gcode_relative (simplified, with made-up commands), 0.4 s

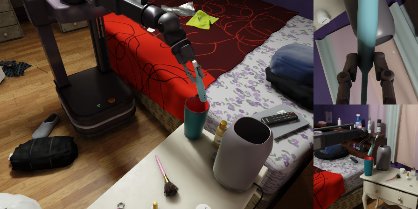R 946 88 314, 73 8 -68, 17 94 30, 20. Camera 1380 -371 761, -61 42 -68, 56 83 0

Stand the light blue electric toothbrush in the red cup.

G91 G1 X0.6 Y24.0 Z0.9 A-17.5 B-0.2 C17.2 S0.0
